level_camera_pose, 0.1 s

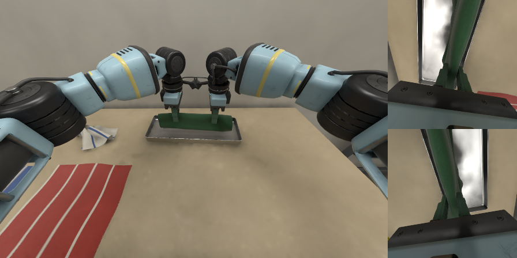R 81 325 410, 0 100 0, 5 0 100, 21. L -72 325 420, 0 100 1, -7 1 -100, 21. Base. Head 0 43. Camera 1287, 0 68 73, 100 0 0
R520581352500600500505500600021 L482581355500600501493501400021 B500500500 E500500

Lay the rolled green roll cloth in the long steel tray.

R520581352500600500504500600012 L482581355500600501493501400011 B508498499 E500501
